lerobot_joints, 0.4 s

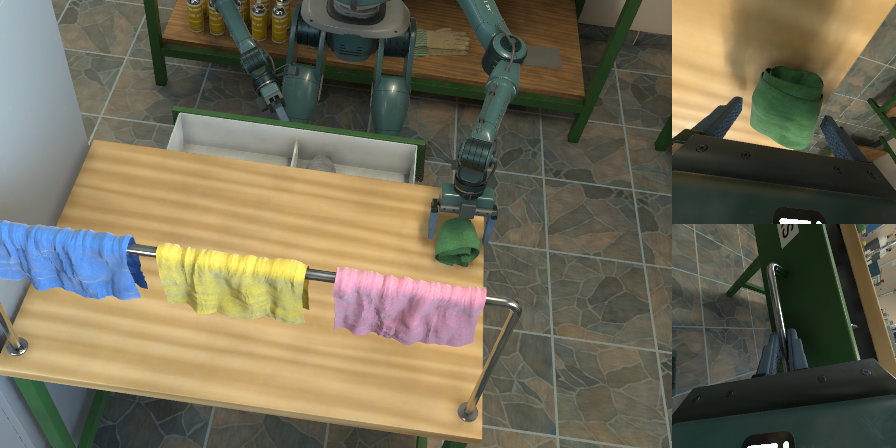R joints -38 36 -20 122 -142 11 -95, 284 -131 696, 68 57 -46, 56 0 83, 12. L joints 81 28 -83 43 77 -71 17, 681 304 843, 27 2 -96, -3 100 1, 110. Torso joints 334. Base. Camera 1755 58 2210, -61 -2 -79, -11 99 7
{"right_j1.pos": -37.9, "right_j2.pos": 36.4, "right_j3.pos": -20.1, "right_j4.pos": 121.8, "right_j5.pos": -142.4, "right_j6.pos": 11.3, "right_j7.pos": -94.6, "right_grip.pos": 11, "left_j1.pos": 80.8, "left_j2.pos": 28.1, "left_j3.pos": -82.6, "left_j4.pos": 43.2, "left_j5.pos": 77.0, "left_j6.pos": -71.1, "left_j7.pos": 17.5, "left_grip.pos": 100, "t1.pos": 334.4, "forward.pos": 0.0, "left.pos": 0.0, "turn_left.pos": 0.0}

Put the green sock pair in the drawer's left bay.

{"right_j1.pos": -38.5, "right_j2.pos": 36.8, "right_j3.pos": -20.1, "right_j4.pos": 121.9, "right_j5.pos": -142.4, "right_j6.pos": 11.4, "right_j7.pos": -94.6, "right_grip.pos": 0, "left_j1.pos": 78.8, "left_j2.pos": 25.6, "left_j3.pos": -82.1, "left_j4.pos": 38.4, "left_j5.pos": 76.6, "left_j6.pos": -68.6, "left_j7.pos": 15.3, "left_grip.pos": 100, "t1.pos": 334.3, "forward.pos": 0.2, "left.pos": 0.0, "turn_left.pos": 0.0}
